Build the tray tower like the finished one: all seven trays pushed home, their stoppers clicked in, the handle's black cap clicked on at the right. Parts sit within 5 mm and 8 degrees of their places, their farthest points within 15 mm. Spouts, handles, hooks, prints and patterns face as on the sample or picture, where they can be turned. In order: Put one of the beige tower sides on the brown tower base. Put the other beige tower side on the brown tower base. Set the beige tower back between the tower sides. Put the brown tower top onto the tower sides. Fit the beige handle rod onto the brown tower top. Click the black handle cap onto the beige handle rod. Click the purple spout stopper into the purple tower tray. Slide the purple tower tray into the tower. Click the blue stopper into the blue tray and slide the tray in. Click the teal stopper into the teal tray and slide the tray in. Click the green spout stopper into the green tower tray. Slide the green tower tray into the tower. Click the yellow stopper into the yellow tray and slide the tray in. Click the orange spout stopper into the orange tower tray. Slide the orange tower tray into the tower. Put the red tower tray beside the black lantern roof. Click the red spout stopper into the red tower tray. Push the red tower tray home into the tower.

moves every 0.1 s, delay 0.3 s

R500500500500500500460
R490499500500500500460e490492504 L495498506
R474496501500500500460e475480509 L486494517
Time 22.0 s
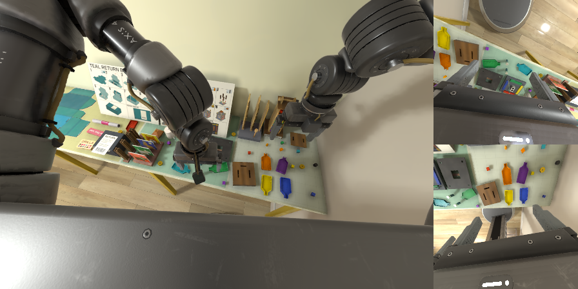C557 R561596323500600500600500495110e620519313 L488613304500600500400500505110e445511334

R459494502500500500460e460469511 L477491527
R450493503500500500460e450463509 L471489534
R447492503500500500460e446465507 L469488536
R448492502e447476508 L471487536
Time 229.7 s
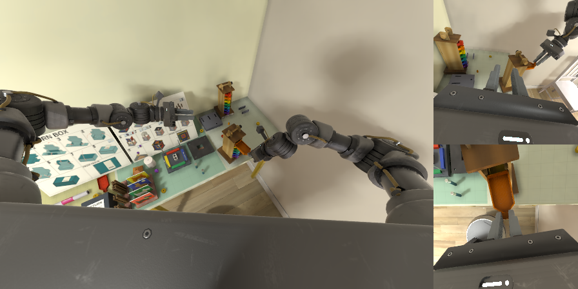C557 R542654341473590534578500562014e621593304 L474622374594528522523500403024e376564318

R484500520
R484500520
R486500517
R490500512
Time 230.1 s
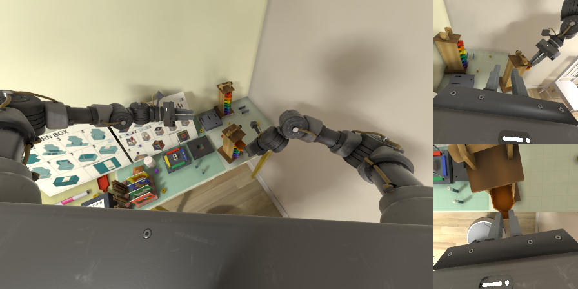C557 R536654348473590534578500562014e615593308 L474622374594528522523500403024e376564318

R494500508
R497499504
R499499501500500500512
hold
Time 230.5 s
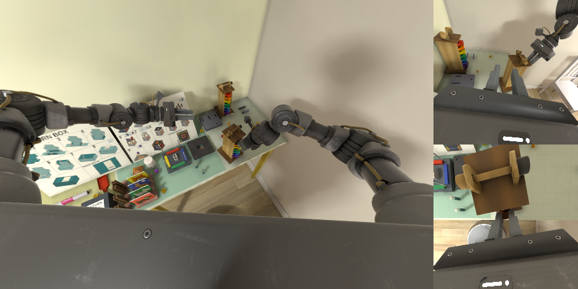C557 R531654355473590534578499562014e609593312 L474622374594528522523500403024e376564318

R500500500
hold
hold
hold
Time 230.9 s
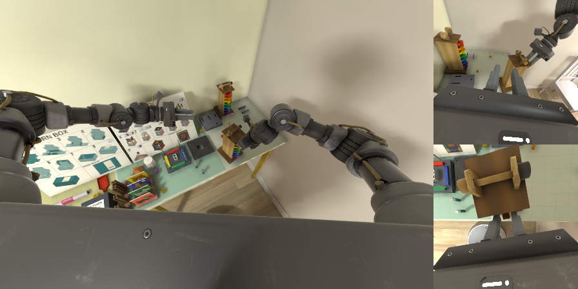C557 R530654355473590534578500562026e608593313 L474622374594528522523500403024e376564318

R507499492 L484508496495499502537
R513496484 L466516493490497504500
R517486479e522483497 L454521490487495505500
R518476478e525466504 L449523489484494507500
R519466479e524451509 L448525489482494508500
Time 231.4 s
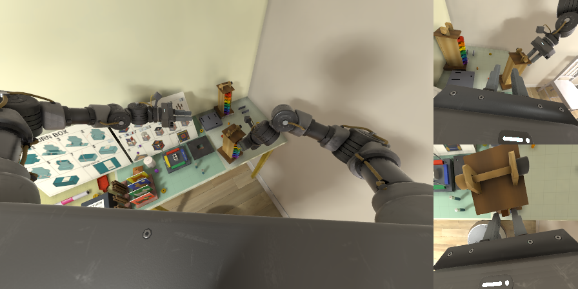C557 R532654353473590534578500562026e609593312 L470624373593531522524495403028e375563317

R520460481e523442509 L447526489480492509500e482495482
R520457482e521442506 L447526489479490509500
R519458481e518444502 L447525489479489510500
R517462482e515450499 L446526489478487511500
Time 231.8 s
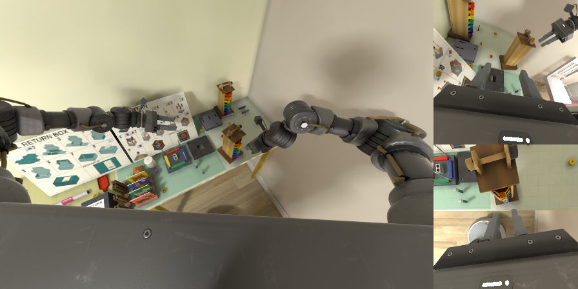C557 R540642345473590535578499562026e618581313 L449634369587545521534475409061e367561310

R514470486e512458496 L447526489479486512500e491496489
R508483493e507474497 L447526488479484512500e492498490
R502494498 L447526487479483512500e495497492
L448527483480481513500e494499493
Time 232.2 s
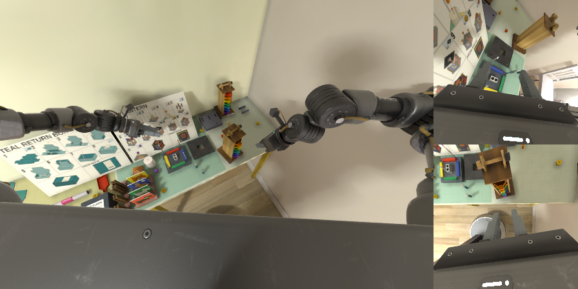C557 R548625337473590535578499562026e626557314 L425645364576563518554455429061e361558303

L449527480481480514500e493503489
L451527474482479514500
L454526470484479514500
L454526468485478514500
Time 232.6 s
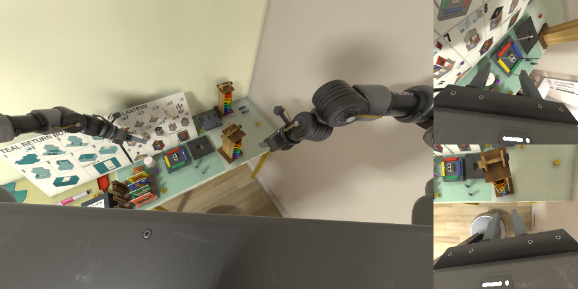C557 R549623336473590534578499562026e628551313 L403657357558580514578450461061e358558298

L455526468487478514500
L455526469489479513500
L455526468490479513500
L455526468492480513500
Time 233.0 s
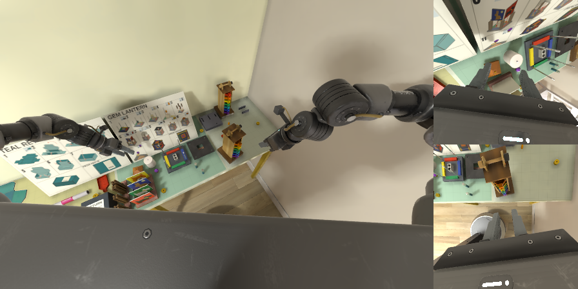C557 R549623336473590534578499562026e628551313 L383668345537592509593463499061e355559293

L455526468493481513500
L455525468494482512500
L457524470496483511500
L462522473497486509500
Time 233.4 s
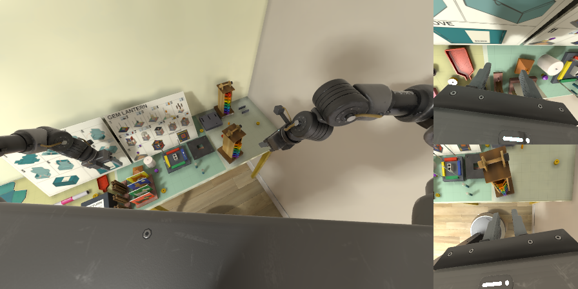C557 R549623336473590534578499562026e628551313 L364679331517598504593482532061e353562288

L469518478498490507500
L483510488499495504500
L494503495
hold
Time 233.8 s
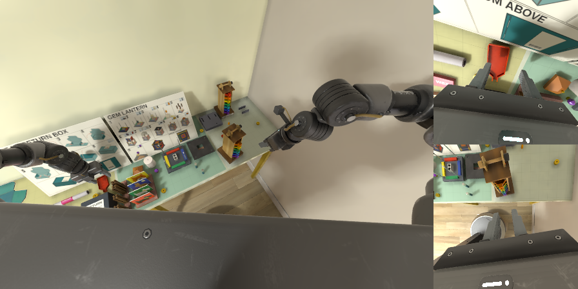C557 R549623336473590534578499562026e628551313 L347689319503600500585498553061e352567284

hold
hold
hold
L502509500
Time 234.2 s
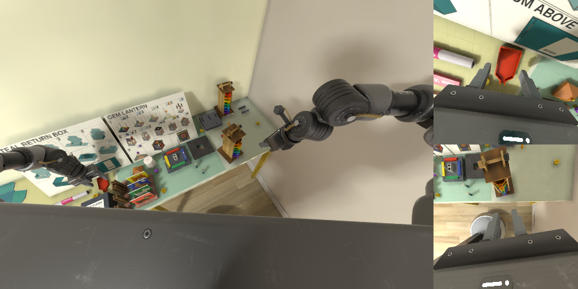C557 R549623336473590534578499562026e627551313 L344691317500600500583500555061e352568284

L503517499501500500500
L502518499
L501513500
L500507500
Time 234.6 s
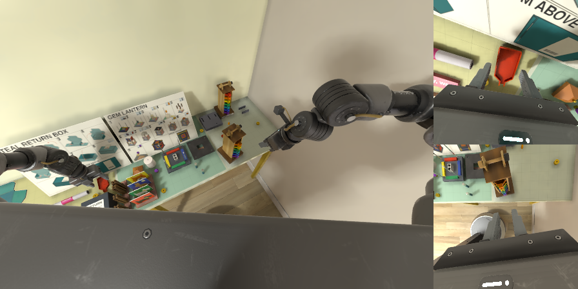C557 R549623336473590534578499562026e628551313 L345694317500600500583500555061e353571285

hold
hold
L501500499500500500460
L500500500500500500460
